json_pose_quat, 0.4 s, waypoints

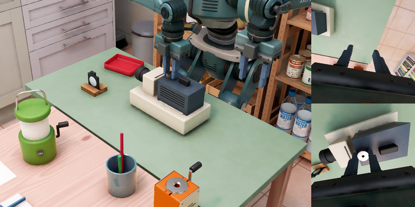R 418 140 155, 0 0 -100, 6 100 0, 25. L 426 431 262, 0 0 -100, 0 100 0, 50. Base. Camera 1338 913 854, -61 -55 -56, -68 73 3
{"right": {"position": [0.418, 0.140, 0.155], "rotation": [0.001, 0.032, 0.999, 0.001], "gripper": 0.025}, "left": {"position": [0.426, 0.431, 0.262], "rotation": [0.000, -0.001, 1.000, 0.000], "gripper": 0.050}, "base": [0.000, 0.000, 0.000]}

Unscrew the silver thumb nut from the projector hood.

{"right": {"rotation": [0.001, -0.408, 0.913, 0.002], "gripper": 0.016}, "left": {"position": [0.425, 0.431, 0.262], "rotation": [0.000, 0.000, 1.000, 0.000]}}
